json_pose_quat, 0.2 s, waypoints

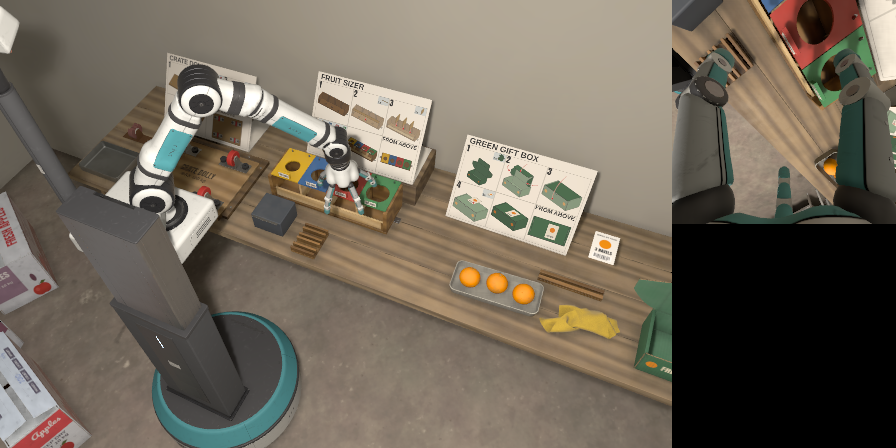R 425 -409 259, 17 0 -99, 2 -100 0, 158, tips 0 -90 147, 85 -28 147, 53 73 147, -53 73 147, -85 -28 147. Base. Camera -664 -1002 1653, 54 32 -78, 43 -90 -7
{"arm": {"position": [0.425, -0.409, 0.259], "rotation": [0.001, -0.996, -0.009, -0.083], "gripper": 0.158, "thumb": [0.000, -0.090, 0.147], "index": [0.085, -0.028, 0.147], "middle": [0.053, 0.073, 0.147], "ring": [-0.053, 0.073, 0.147], "little": [-0.085, -0.028, 0.147]}, "base": [0.000, 0.000, 0.000]}

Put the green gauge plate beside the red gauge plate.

{"done": true}
